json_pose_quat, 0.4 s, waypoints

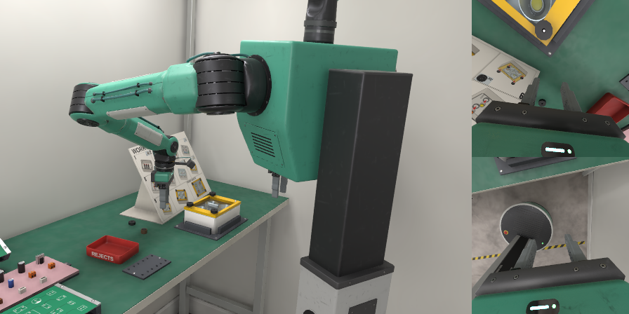R 345 -150 180, 0 0 -100, 50 -87 0, 56. L 593 162 97, 0 -1 -100, -84 54 0, 42. Base. Camera -737 696 635, 83 -51 -24, -51 -86 6
{"right": {"position": [0.345, -0.150, 0.180], "rotation": [0.000, 0.966, 0.259, -0.001], "gripper": 0.056}, "left": {"position": [0.593, 0.162, 0.097], "rotation": [0.002, 0.481, -0.877, 0.003], "gripper": 0.042}, "base": [0.000, 0.000, 0.000]}

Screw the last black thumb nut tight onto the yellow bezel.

{"right": {"position": [0.344, -0.149, 0.181]}, "left": {"position": [0.596, 0.263, 0.071], "rotation": [0.001, 0.680, -0.733, -0.001]}}
